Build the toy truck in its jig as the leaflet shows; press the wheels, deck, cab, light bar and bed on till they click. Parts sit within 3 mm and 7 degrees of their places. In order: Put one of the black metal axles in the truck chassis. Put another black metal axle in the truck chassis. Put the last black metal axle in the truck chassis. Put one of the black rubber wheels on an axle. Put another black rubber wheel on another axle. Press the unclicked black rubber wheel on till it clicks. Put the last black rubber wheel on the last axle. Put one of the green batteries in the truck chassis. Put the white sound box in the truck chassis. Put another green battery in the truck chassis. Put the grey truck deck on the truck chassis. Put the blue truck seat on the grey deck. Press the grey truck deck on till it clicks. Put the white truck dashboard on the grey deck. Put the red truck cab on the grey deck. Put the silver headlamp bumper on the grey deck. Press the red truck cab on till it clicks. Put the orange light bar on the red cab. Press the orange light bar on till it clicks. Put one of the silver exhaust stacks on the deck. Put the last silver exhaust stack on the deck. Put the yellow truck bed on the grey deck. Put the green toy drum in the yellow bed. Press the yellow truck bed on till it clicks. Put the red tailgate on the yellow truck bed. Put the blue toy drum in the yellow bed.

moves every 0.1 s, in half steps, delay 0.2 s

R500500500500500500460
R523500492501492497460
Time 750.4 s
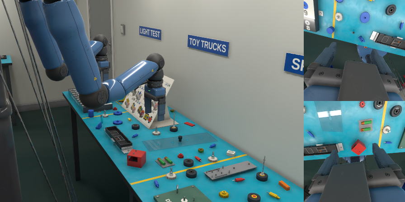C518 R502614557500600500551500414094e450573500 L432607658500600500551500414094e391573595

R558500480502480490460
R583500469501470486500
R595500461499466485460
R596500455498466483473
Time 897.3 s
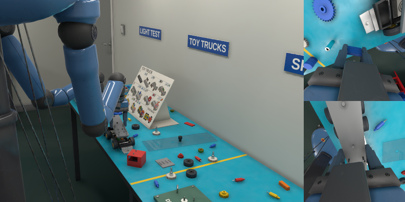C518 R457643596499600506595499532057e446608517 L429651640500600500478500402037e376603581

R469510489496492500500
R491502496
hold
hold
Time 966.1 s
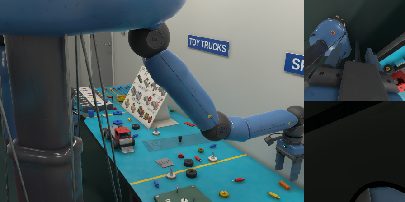C518 R626650502500600500529500404069e550592478 L409647556500600500558500582065e390611482

hold
hold
R500522500500498500490
R499542498
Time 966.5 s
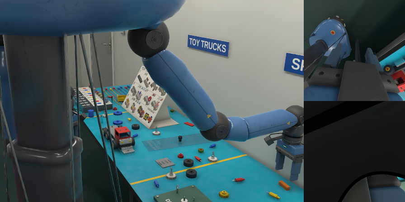C518 R626650502500600500529499404069e549592478 L409647557500600500558500582065e390611482

R499544498
R499538498
R500530500
R500520500
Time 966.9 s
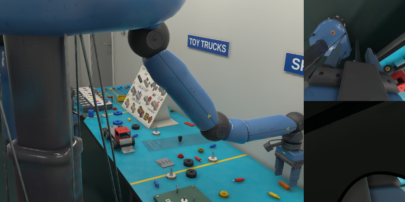C518 R626657502500600499529499404062e550592478 L409647557500600500558500582065e390611482

R500510500
R500506500
hold
hold
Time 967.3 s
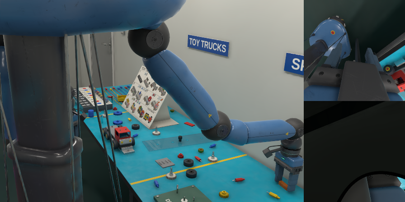C518 R626662502500600500529499404059e550591479 L409647557500600500558500582065e390611482

R500498500500500500460
R500500500501500502460
R500500500500500500460
R500498500500500500460
R500498500502500499460
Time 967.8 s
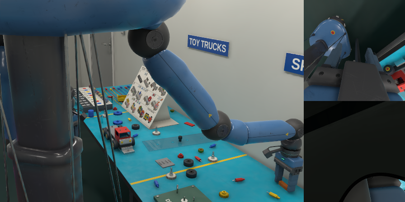C518 R626663502500600500530500404056e550591479 L409647557500600500558500582065e390611482

R499500498502500499490
R497500499500500500490
R500500500500500500490
R500500500
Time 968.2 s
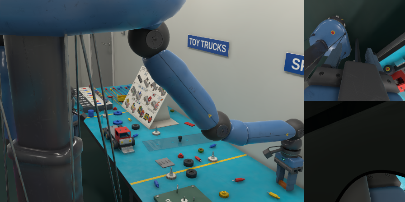C518 R626663502500600500530500404045e550591478 L409647557500600500558500582065e390611482

hold
hold
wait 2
R500480500
R499460498498502501500
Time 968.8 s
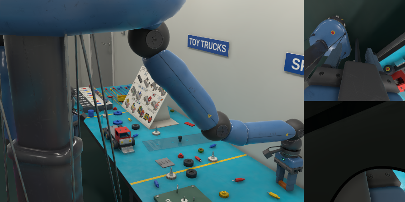C518 R626663502500600500530500404045e550591478 L409647557500600500558500582065e390611482

R493444495498506501500
R485438490500510500500
R474446482500520500500
R462458475499528503500
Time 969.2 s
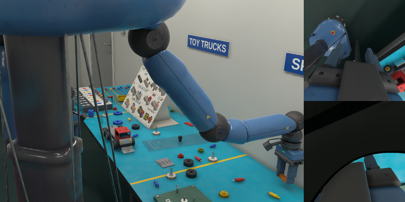C518 R624651501501600500525500403045e547594477 L409647557500600500558500582065e390611482

R454470470501530502500
R450480470500530500500
R449484473500532500500
R453486475500530500500
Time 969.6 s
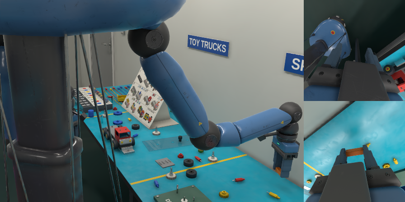C518 R616645495500600500506500400045e541598475 L409647557500600500558500582065e390611482

R469492485498516501500
hold
hold
hold
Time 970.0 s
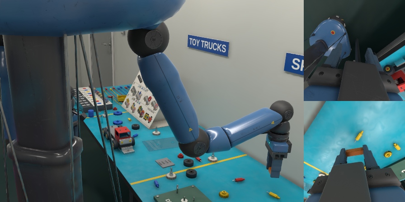C518 R607642491500600500490500401045e533603471 L409647556500600500558500582065e390611482

hold
hold
R499494498 L497496499
R500482500e500482500 L500482500e500482500
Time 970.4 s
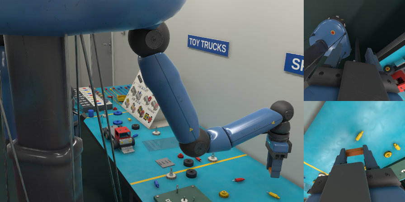C518 R608642491500600499490499401045e533603472 L409647557500600500558500582065e390611482

R500466500e500464500 L500466500e500464500
R500454500e502456499 L500454500e500456500
R499450498e502458499 L499450498e501458502
R500450500e502458499 L500452500e501460502
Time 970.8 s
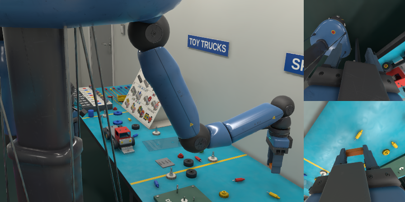C518 R608637491500600499490499401045e533599472 L409642557500600500558500582065e390607482

R500458500e502460499 L500458500e500460500
R500472500e497462499 L500470500e498460496
R500488500e497476499 Le500474496
hold
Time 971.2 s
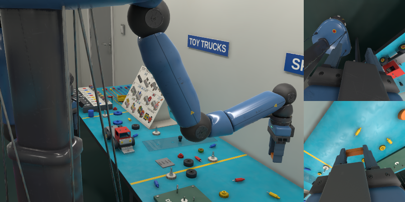C518 R608627491500600499490499401045e533589472 L409631557500600500558500582065e390598483

hold
hold
hold
hold
L500498500 B501506497
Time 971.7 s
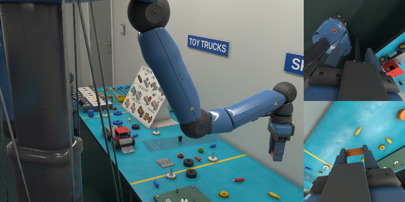C518 R608626491500600499490499401045e533586472 L409631557500600500558500582065e390595482

B503516493
B505528488
B507539484
B508548481
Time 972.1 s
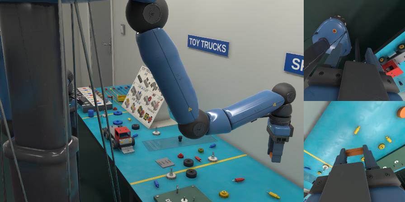C518 R605627490499600500488500401045e530586472 L408630558499600500559500581065e387595484

B510554478
B511559476
B512562474
B512562474
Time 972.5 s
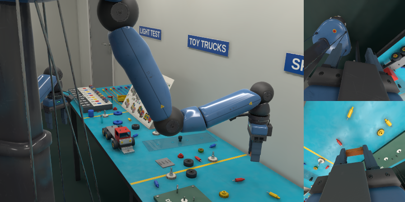C518 R583626490500600499481499402045e506586477 L391631572500600500565500576065e365595500

B511560474
B510557476
B510552478
B508544482
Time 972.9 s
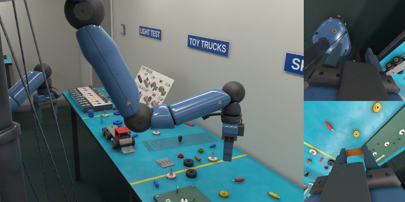C518 R563626490500600499474499403045e488586482 L377631586500600500570500571065e349595513

B506534486
B504524490
B503513494
B502505497
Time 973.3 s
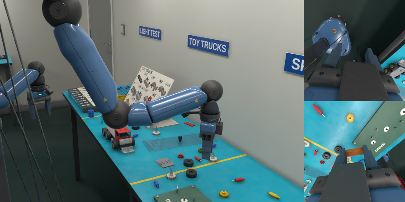C518 R547625492500600499469499405045e471586488 L366631597500600500574500568065e334595527

B504504497
B509509494
R499498503500502500500 B515515490
L495504507499500498500 B520521487
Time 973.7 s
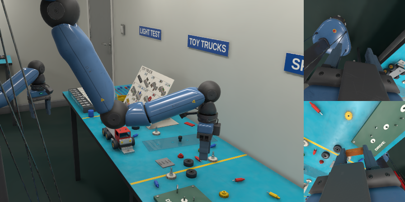C518 R546626492500600500468500405045e468586490 L367630600500600500575500567065e331595533

B524526484
B528529481
R500500500 B532532478
B535535476
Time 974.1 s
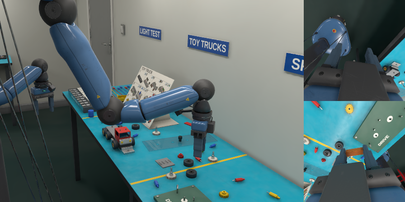C518 R541626497500600499463499407045e464586497 L367631613500600500577500563065e329595544

B537537475
B539538474
L499500503 B541539473
B541540473
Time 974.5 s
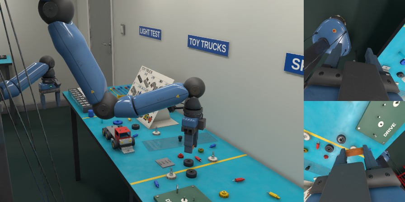C518 R534626506500600500456500410045e458586511 L369631634500600500582500557065e326595568

B540540473
B539539473
B537537475
B535535477
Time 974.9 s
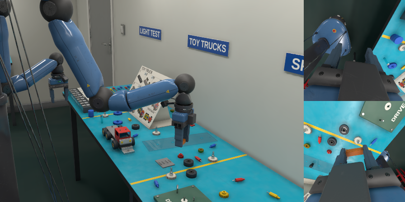C518 R527626517500600499449499414045e452586528 L374631659500600500586500550065e325595596

B532532478
B528528480
B524524483
B520520487
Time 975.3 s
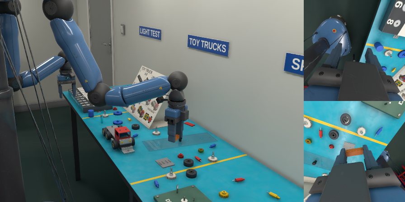C518 R522626527500600499443499418045e448586544 L379631679500600500590500544065e327595621

B515516490
B510511493
B505505496
B503503498
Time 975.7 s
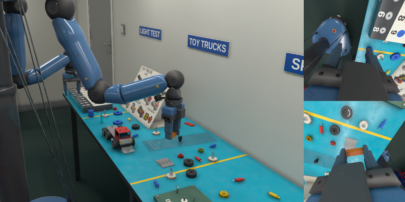C518 R520626532500600499439499420045e445586554 L383631691500600500592500540065e328595636

B504509496
B508518491
B513527485
B518535481
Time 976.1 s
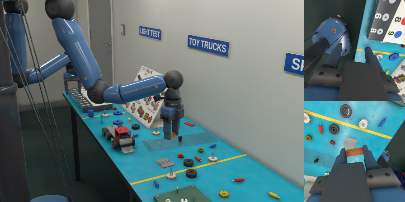C518 R519627532499600500439500421045e445586555 L384630692500600500592500539065e328595639

B521543478
B523549476
B526552473
B528555470
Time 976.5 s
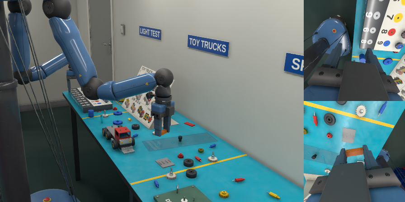C518 R507626543500600500433499426045e435586570 L384631712500600500595500533065e325595662

B529557468
B529559468
B530559469
B529558469
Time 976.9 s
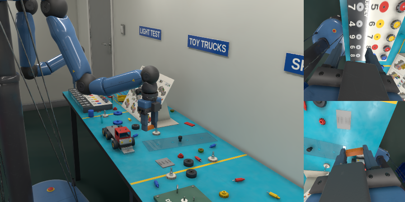C518 R495626553500600500427500432045e427586585 L387631732500600500597500525065e324595685

B527554471
B525550473
B522545476
B519539479
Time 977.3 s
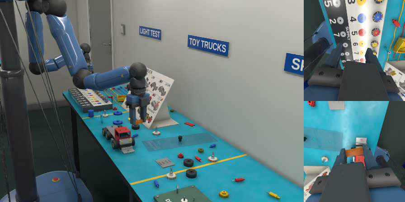C518 R483626569500600499421499439045e418586606 L392631757500600500599500515065e325595715

B515531483
B511523488
B507514493
B503506497
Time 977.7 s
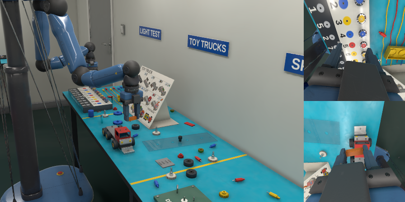C518 R476626578500600499417499444045e413586621 L397631772500600499600500509065e327595736

hold
hold
hold
hold
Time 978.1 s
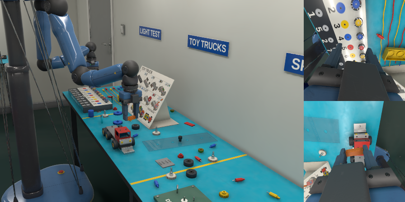C518 R476626579500600500417499444045e412586624 L397631773500600500600500509065e328595740

hold
hold
hold
hold
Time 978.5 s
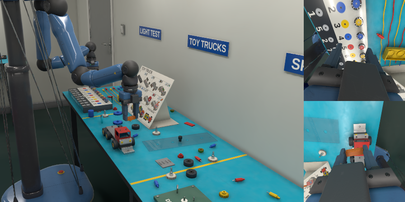C518 R476626579500600500417499444045e412586624 L397631773500600500600500509065e328595740

R480520504500512500500
R460538510500522500500
R457540514500522500500
R464532513502518499500
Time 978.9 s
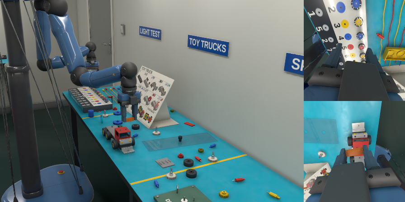C518 R473629580499600500414499450045e411587625 L397631773500600500600500509065e328595740

R479518507500512500500
R494506501500504500500
hold
hold
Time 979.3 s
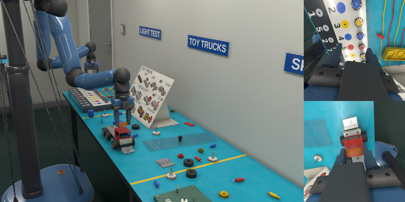C518 R466635582500600500408500460045e404590629 L397631773500600500600500509065e328595740

R501512502
R499522503500498500500
R500522500
R500518500
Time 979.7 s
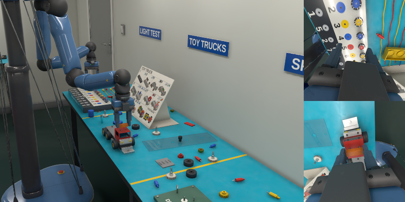C518 R467637582500600500409500459045e403590629 L397631773500600500600500509065e328595740

R500510500
hold
hold
R500500500500500500510
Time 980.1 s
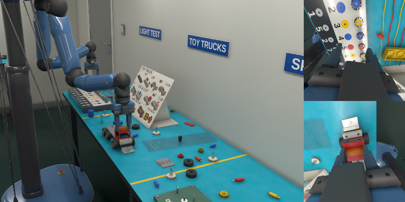C518 R466640582500600500409500459045e403591629 L397631773500600500600500509065e328595740

R500500500500500500508
hold
hold
R500496500
R500484500
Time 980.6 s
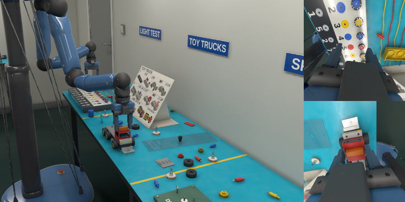C518 R467640582500600500409500459055e403591629 L397631773500600500600500509065e328595740

R499474503
R499480503
hold
hold
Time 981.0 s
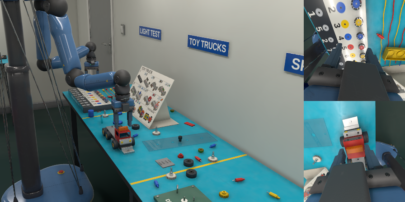C518 R466636582500600500409500459053e403590629 L397631773500600500600500509065e328595740

R500500500500500500461
hold
R500500500
hold
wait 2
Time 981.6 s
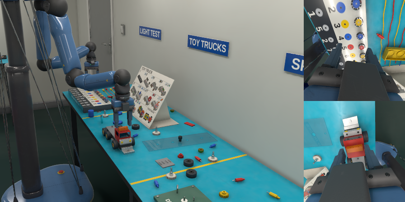C518 R466636582500600500409500459047e403590629 L397631773500600500600500509065e328595740

hold
hold
R500500500
R500508500
R500514500
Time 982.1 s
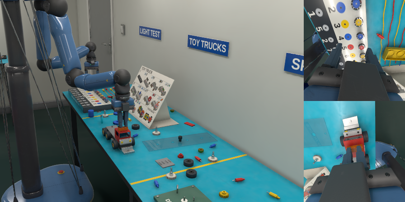C518 R466636582500600500409500459014e403590629 L397631773500600500600500509065e328595740

hold
hold
hold
R500514500
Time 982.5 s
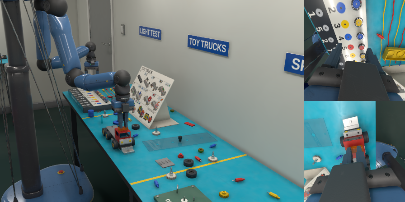C518 R467637582500600500409500459014e403590629 L397631773500600500600500509065e328594740

R500520500
R498526501
R498532501
hold
